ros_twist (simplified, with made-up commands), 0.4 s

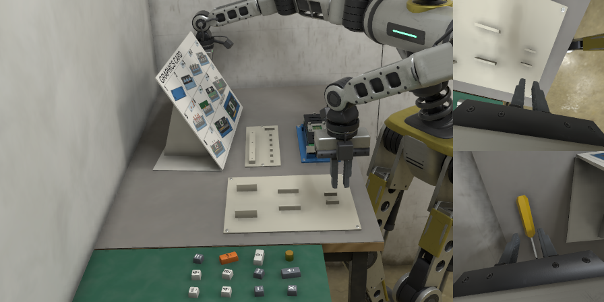R 293 -701 60, 0 0 -100, 52 85 0, 38. L 387 104 77, 0 0 -100, -87 50 0, 15. Base. Camera 1099 920 722, -42 -78 -46, -86 50 -7

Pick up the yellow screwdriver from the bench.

right_twist: {linear: {x: 0.000, y: 0.000, z: -0.007}, angular: {x: 0.00, y: 0.01, z: 0.00}}
right_gripper: {position: 0.038}
left_twist: {linear: {x: 0.000, y: 0.000, z: 0.000}, angular: {x: 0.00, y: 0.00, z: 0.00}}
left_gripper: {position: 0.015}
cmd_vel: {linear: {x: 0.000, y: 0.000}, angular: {z: 0.000}}
